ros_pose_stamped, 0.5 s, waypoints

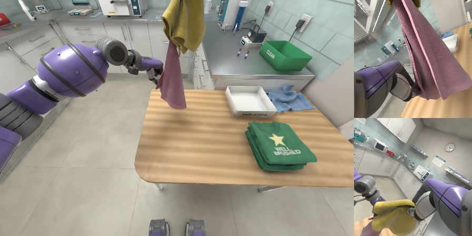R 550 -38 1291, 26 16 -95, 80 51 31, 1, tips 17 36 124, 16 58 125, 7 45 62, -10 43 56. L 621 78 991, 15 -15 -98, -69 69 -21, 0, tips 18 -38 124, 16 -56 125, 7 -45 63, -11 -43 55. Base. Head 0 52. Camera 161 0 1309, 62 0 -78, 0 -100 0
right_pose: {position: {x: 0.5500, y: -0.0375, z: 1.2906}, orientation: {x: 0.474, y: 0.866, z: 0.137, w: 0.077}}
right_gripper: {position: 0.0011}
right_thumb: {thumb_x: 0.0166, thumb_y: 0.0355, thumb_z: 0.1236}
right_index: {index_x: 0.0158, index_y: 0.0582, index_z: 0.1249}
right_middle: {middle_x: 0.0067, middle_y: 0.0451, middle_z: 0.0625}
right_ring: {ring_x: -0.0102, ring_y: 0.0430, ring_z: 0.0557}
left_pose: {position: {x: 0.6211, y: 0.0783, z: 0.9907}, orientation: {x: -0.382, y: 0.918, z: -0.097, w: 0.039}}
left_gripper: {position: 0.0000}
left_thumb: {thumb_x: 0.0183, thumb_y: -0.0382, thumb_z: 0.1236}
left_index: {index_x: 0.0162, index_y: -0.0557, index_z: 0.1245}
left_middle: {middle_x: 0.0067, middle_y: -0.0450, middle_z: 0.0626}
left_ring: {ring_x: -0.0107, ring_y: -0.0430, ring_z: 0.0553}
base: {forward: 0.0000, left: 0.0000, turn_left: 0.000}
head: {pan: -0.002, tilt: 0.902}

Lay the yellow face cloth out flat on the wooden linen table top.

right_pose: {position: {x: 0.5499, y: -0.0376, z: 1.2909}, orientation: {x: 0.474, y: 0.866, z: 0.137, w: 0.078}}
right_gripper: {position: 0.0000}
right_thumb: {thumb_x: 0.0173, thumb_y: 0.0530, thumb_z: 0.1173}
right_index: {index_x: 0.0189, index_y: 0.0402, index_z: 0.1177}
right_middle: {middle_x: 0.0066, middle_y: 0.0448, middle_z: 0.0629}
right_ring: {ring_x: -0.0102, ring_y: 0.0424, ring_z: 0.0562}
left_pose: {position: {x: 0.6211, y: 0.0784, z: 0.9906}, orientation: {x: -0.382, y: 0.918, z: -0.096, w: 0.039}}
left_gripper: {position: 0.0087}
left_thumb: {thumb_x: 0.0151, thumb_y: -0.0303, thumb_z: 0.1246}
left_index: {index_x: 0.0150, index_y: -0.0636, index_z: 0.1258}
left_middle: {middle_x: 0.0067, middle_y: -0.0438, middle_z: 0.0708}
left_ring: {ring_x: -0.0099, ring_y: -0.0405, ring_z: 0.0658}
base: {forward: 0.0000, left: -0.0002, turn_left: 0.000}
